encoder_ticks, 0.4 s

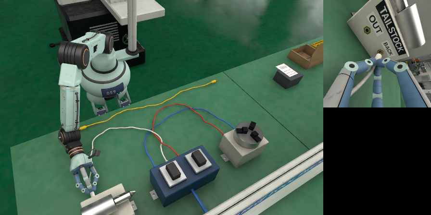R joints 34 53 91 -46 -54 85, 653 -306 50, 96 3 -29, 17 -87 47, 2, tips 0 -10 147, 5 3 145, -9 6 147. Torso joints 263. Base. Camera 1093 -252 951, -58 34 -74, 48 88 3
2439,2655,3087,1528,1430,3015,2,0,-10,147,5,3,145,-9,6,147,263,0,0,2048

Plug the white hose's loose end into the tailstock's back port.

2436,2657,3080,1529,1434,3017,0,0,-4,144,1,0,143,-2,2,143,263,0,0,2048
